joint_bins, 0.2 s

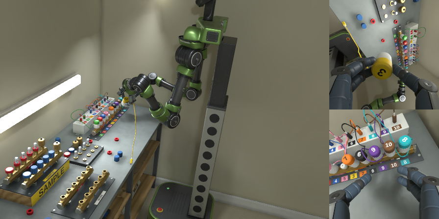R joints 12 -7 107 53 -71 71, 558 -214 159, 62 3 -79, -15 -98 -15, 50, tips 0 -34 146, 12 33 147, -12 33 147. L joints 55 9 136 78 -109 158, 388 367 405, 27 -42 -86, 82 -36 44, 27, tips 0 21 143, 12 -24 146, -12 -24 146. Torso joints 733. Base. Camera -161 1931 1119, 18 -89 -41, -96 -24 10

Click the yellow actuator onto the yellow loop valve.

147 121 133 129 110 116 101 128 128 128 128 128 128 128 128 128 111 134 133 144 131 143 26 128 128 128 128 128 128 128 128 128 128 128 128 128
